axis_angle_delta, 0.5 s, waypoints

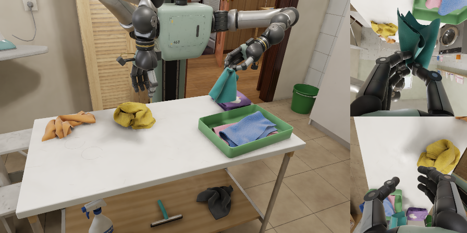R 553 -354 1000, -1 0 -100, -98 -18 1, 40, tips 0 -30 145, 23 28 147, 0 28 147, -23 28 147. L 561 -16 1041, 8 -87 -48, 100 10 -2, 0, tips 0 5 143, 23 -2 144, 0 -12 147, -23 -2 144. Base. Camera 1327 -592 1374, -78 36 -51, 40 92 3

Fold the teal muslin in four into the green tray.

right position: 0.0 0.0 0.0; gripper: 4.0; thumb: 0.0 0.0 0.0; index: 0.0 0.0 0.0; middle: 0.0 0.0 0.0; ring: 0.0 0.0 0.0
left position: 5.1 4.9 0.4; rotation: 0.65 0.11 0.75 10.7; thumb: 0.0 -0.8 -0.3; index: 0.0 0.0 0.0; middle: 0.0 1.1 -0.4; ring: 0.0 0.1 0.0
base: 0.0 0.0 0.0
